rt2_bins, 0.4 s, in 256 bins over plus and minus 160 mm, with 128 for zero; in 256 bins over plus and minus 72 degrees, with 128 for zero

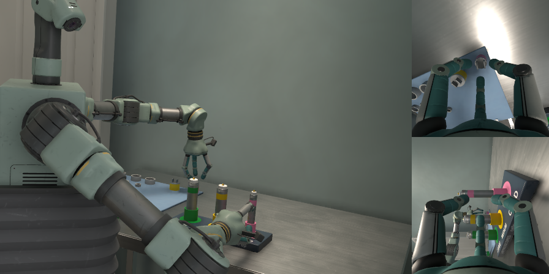R 559 18 98, 70 71 0, -36 35 -87, 47, tips 0 -32 147, 27 16 147, -27 16 147. L 588 578 78, 13 8 -99, 77 -63 5, 37, tips 0 27 147, 23 -13 146, -23 -13 147. Base. Camera 33 -1167 520, 31 94 -16, 95 -30 8

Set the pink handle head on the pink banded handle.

0 128 128 128 128 128 128 169 128 128 128 128 128 128 128 128 128 129 128 120 128 128 128 188 128 128 128 128 128 128 128 128 128 128 128 128
